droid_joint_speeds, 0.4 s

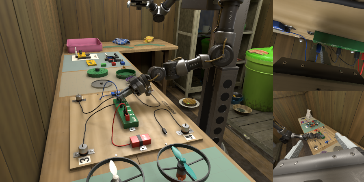R joints 21 47 -5 133 -60 11 -113, 421 -165 441, 25 94 -25, 97 -24 7, 110. L joints 1 11 -18 79 20 -19 17, 578 306 48, 88 15 -45, -17 99 0, 15. Torso joints 929. Base. Camera 612 1131 449, -13 -90 -41, -99 14 0

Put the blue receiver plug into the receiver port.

[-0.01, 0.01, 0.01, 0.01, 0.01, 0.00, 0.00, 0.00, -0.01, 0.00, 0.00, 0.02, 0.01, 0.00, -0.01, 1.00, 0.000, 0.000, 0.000, 0.000]
